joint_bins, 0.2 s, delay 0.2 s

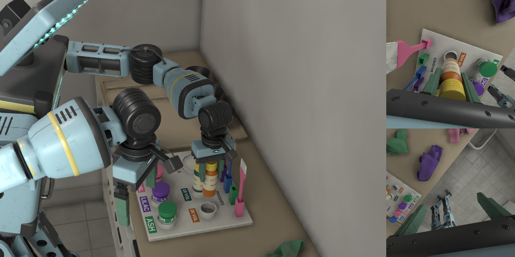R joints 8 120 26 102 -56 102 -132, 341 -438 441, 0 0 -100, -42 -91 0, 110. L joints 102 -3 -95 56 93 -86 -15, 537 -40 165, 1 0 -100, -96 -29 -1, 40. Torso joints 500. Base. Camera 369 -1248 1194, 7 81 -58, 100 -6 4

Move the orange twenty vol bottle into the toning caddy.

128 128 128 128 128 128 128 255 125 127 127 126 126 130 127 70 128 128 128 128
